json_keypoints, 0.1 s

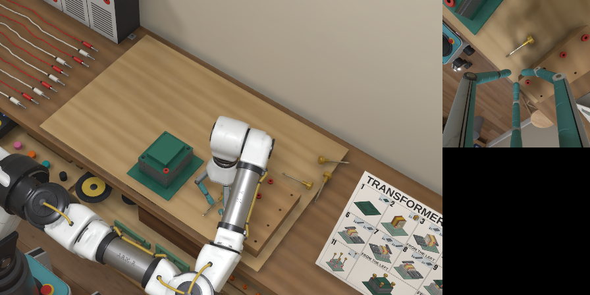R 421 -451 912, 0 1 -100, 31 -95 -1, 26, tips 0 -19 200, 17 9 199, -17 10 200. Base. Camera -334 -905 2343, 51 31 -80, 59 -80 6
{"arm": {"points": [421.7, -452.6, 1032.5, 413.9, -429.5, 912.7, 428.3, -472.9, 912.2], "thumb": [0.0, -19.3, 199.5], "index": [16.8, 9.3, 199.4], "middle": [-16.7, 9.9, 199.5]}, "base": [0.0, 0.0, 0.000]}

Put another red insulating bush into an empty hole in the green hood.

{"arm": {"points": [419.4, -500.6, 1018.9, 411.7, -478.5, 899.0, 426.7, -522.0, 898.8], "thumb": [0.0, -18.8, 199.6], "index": [17.0, 9.3, 199.4], "middle": [-16.7, 10.0, 199.5]}, "base": [-0.1, 0.0, 0.000]}
